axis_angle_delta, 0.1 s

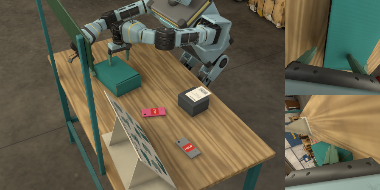R 672 -50 44, -1 82 -58, 2 -58 -82, 0. L 515 -22 92, 7 0 -100, 100 0 7, 100. Base. Camera 1251 1407 1172, -40 -65 -64, -84 55 -3

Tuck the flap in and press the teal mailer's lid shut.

right position: 0.0 0.0 0.0
left position: -0.1 0.0 -1.4; rotation: -0.04 -1.00 0.00 2.7; gripper: 10.0
